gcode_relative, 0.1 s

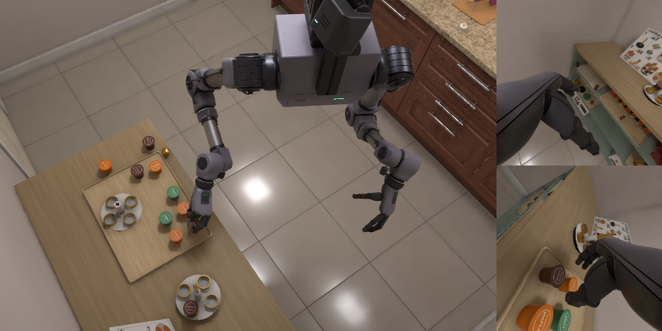R 295 -433 100, 15 -56 -82, 97 26 0, 57, tips 15 11 124, 24 83 125, 5 83 125, -11 40 66, -27 38 59. L 357 142 208, -2 -72 -69, -95 -20 23, 96, tips 15 12 123, 26 -105 124, 5 -106 125, -16 -106 122, -40 -102 103. Base. Camera 952 -314 1614, -49 5 -87, 7 100 2

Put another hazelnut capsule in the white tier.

T1 G91 G1 X1.0 Y-0.1 Z-13.5 A0.0 B0.0 C0.0 S57.5
